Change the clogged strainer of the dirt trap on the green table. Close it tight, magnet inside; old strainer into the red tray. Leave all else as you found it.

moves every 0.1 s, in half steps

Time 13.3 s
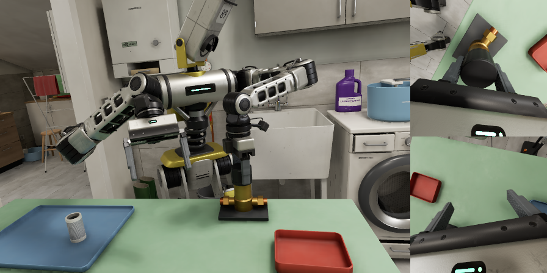C516 R471559393516584448405500470110e403551440 L518585435500600499523499403059e576518478

hold
hold
hold
L499500499500508500500
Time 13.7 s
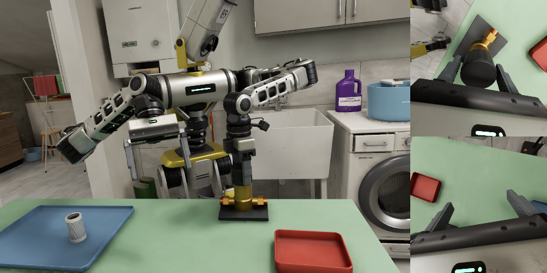C516 R471559393516584447405500470110e403551440 L519585436500600500523500403069e576518478

L500500500500544500500
L500500500500582500500
L500500500500602500500
L500500500500606500500e500500500
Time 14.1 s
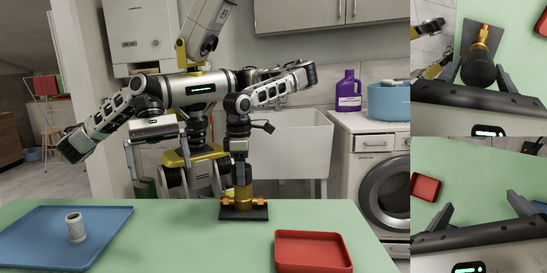C516 R471559393516584448405500470110e403551440 L519585436500600500474500404069e576519478

L500500500500606500500
L500500500500606500500
L500500500500606500500
L500500500500606500500
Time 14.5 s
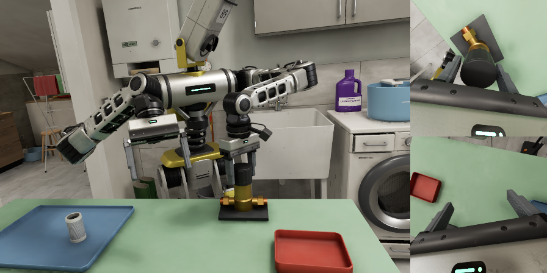C516 R471559393516584448405500470110e403551440 L519585436500600500413500450069e576520478

L500500500501606501500
L500500500501606501500
L500500500499606501500
L500500500499606501500
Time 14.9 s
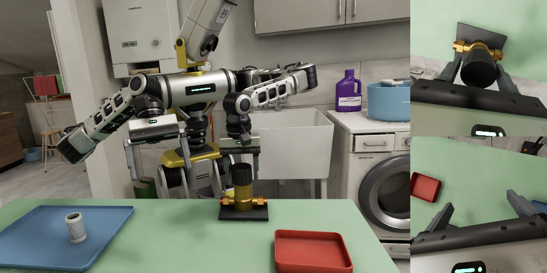C516 R471559393516584448405500470110e403551440 L519585436500600500403500525069e576521478

L500500500500606500500
L501500499500606500500
L500500500500606500500
L500500500500606500500
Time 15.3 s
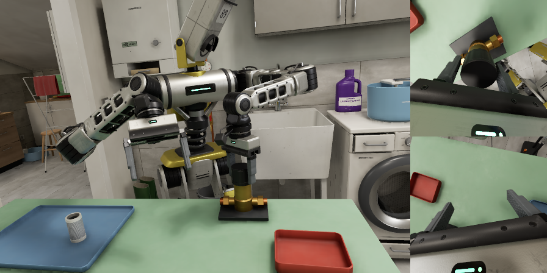C516 R471559393516584448405500470110e403551440 L519585436500600500449500586069e576522478

L500500500501606501500
L500500500501606501500e501496501
L500500500499606501500
L500500500499606501500
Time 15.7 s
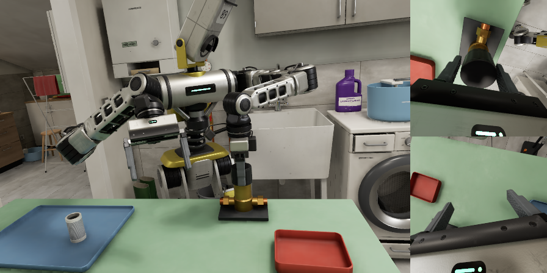C516 R471559393516584448405500470110e403551440 L519585436500600500524500597069e576522478

L500500500500606500500
L500500500500606500500
L500500500500606500500
L500500500500604500500
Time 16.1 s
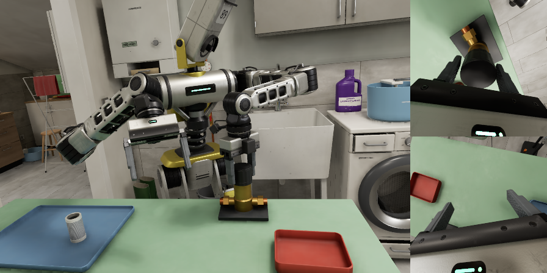C516 R471559393516584447405500470110e403551440 L519585436500600500585500552069e577523478

L500500500501604501500
L500500500501606501500
L500500500500606500500
L500500500500600500500
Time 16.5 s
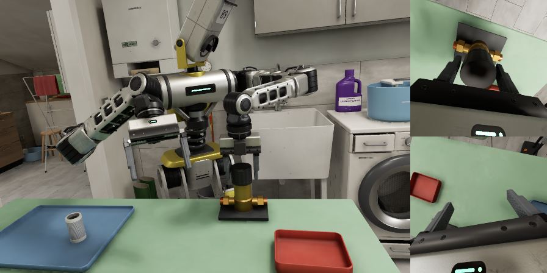C516 R471559393516584448405500470110e403551440 L519585435500600500598500478069e577524478

L500500500500564500500
hold
L500500500
L500500500500500500480
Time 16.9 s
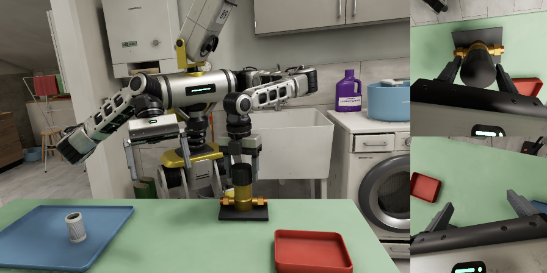C516 R471559393516584448405500470110e403551440 L519585436500600501588500452069e577524478

hold
hold
hold
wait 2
L500500500500452500500
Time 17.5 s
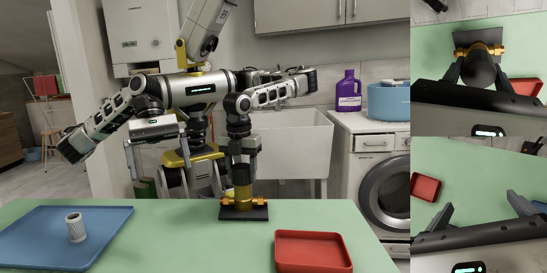C516 R471559393516584447405500470110e403551440 L519585436500600501589500455059e577524478

L500500500500406500500e500494500
L500500500500388500500
L500500500500388500500
L500500500501386499500
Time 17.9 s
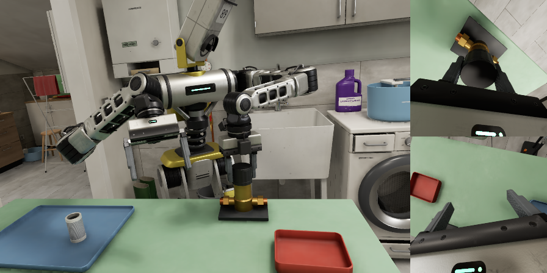C516 R471559393516584447405500470110e403551440 L518585436499600500594500533059e577523478

L500500500501386499500
L500500500501386499500
L500500500501386499500
L500500500501386499500e494490497
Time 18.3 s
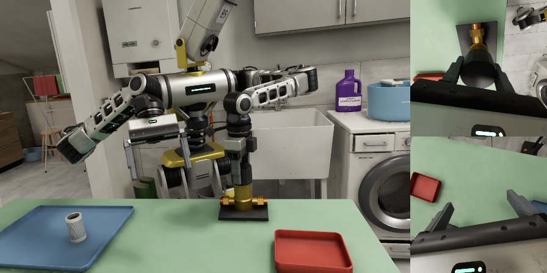C516 R471559393516584447405500470110e403551440 L518585436499600500538501592059e577523478

L500500500501386499500
L500500500501386499500
R500500500 L500500500501386499500
L500500500503386500500
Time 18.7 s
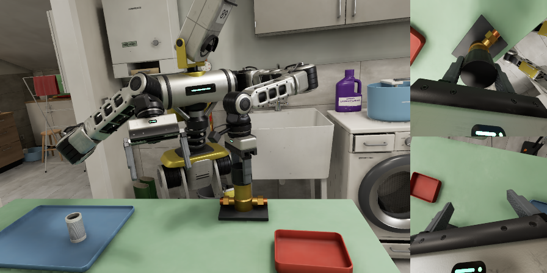C516 R471559393516584447405500470110e403551440 L518585435500600499457501590059e577522478

L500500500503386500500
L500500500503386500500
L500500500503386500500
L500500500503386500500
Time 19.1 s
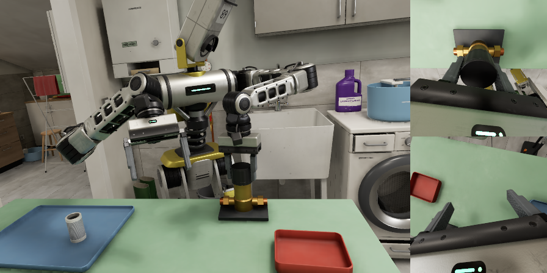C516 R471559393516584447405500470110e403551440 L519585435500600499404501529059e576521478

L500500500503386500500
L500500500503386500500e496490499
L500500500501386501500
L500500500501386501500
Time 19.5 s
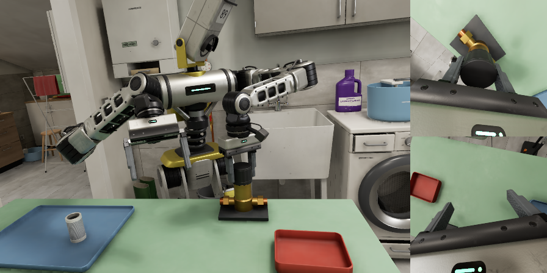C516 R471559393516584447405500470110e403551440 L519585435501600500414500449059e576519478

L500500500501386501500
L500500500501386501500
L500500500501386501500
L500500500501386501500
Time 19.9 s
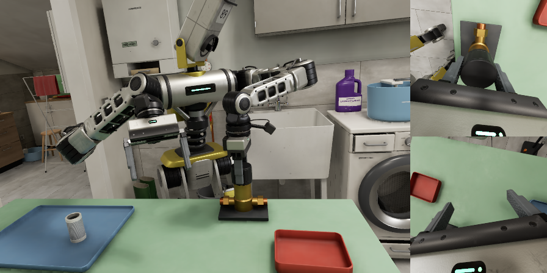C516 R471559393516584447405500470110e403551440 L519585436500600500480500402059e576518478

L500500500500394500500
L500500500500432500500
hold
L500500500500496500500
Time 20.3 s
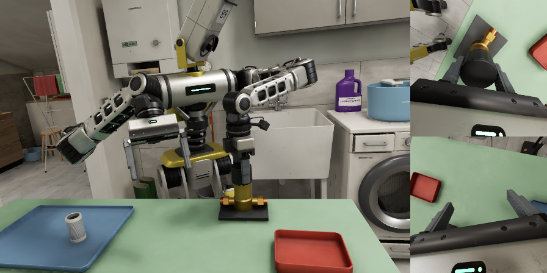C516 R471559393516584447405500470110e403551440 L519585436500600500520500402059e576518478

hold
L500500500500500500510
hold
hold
hold
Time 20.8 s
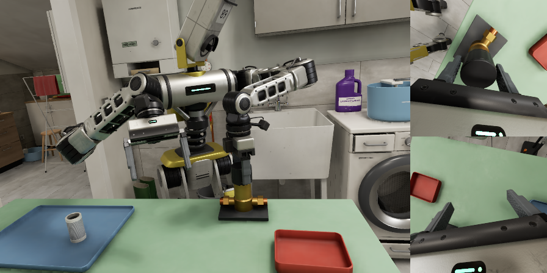C516 R471559393516584447405500470110e403551440 L519585436500600500520500402069e576518478

L500500500500508500500
L500500500501546501500
L500500500501588501500
L500500500499608501500
